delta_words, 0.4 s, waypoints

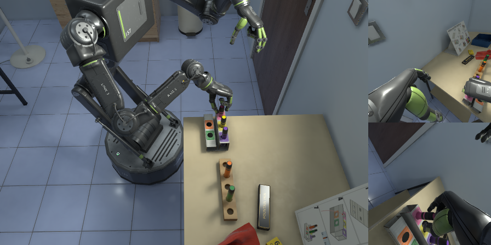R 125 868 682, 10 92 -38, 96 2 29, 13, tips 15 27 124, 15 67 125, 7 43 70, -10 40 62, -22 39 55. L 212 691 850, -21 90 -38, -88 0 47, 88, tips 15 5 124, 24 -98 125, 6 -98 125, -9 -40 66, -21 -39 60. Base. Camera 967, -2 81 58, 100 3 0

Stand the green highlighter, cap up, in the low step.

R up 3 near 1 open 4t500497500i499503500m500500504r500500503l501500502 L right 0 tipaway 0 open 1t500500500i500501500m500500500r500500500l500500500 B500500500
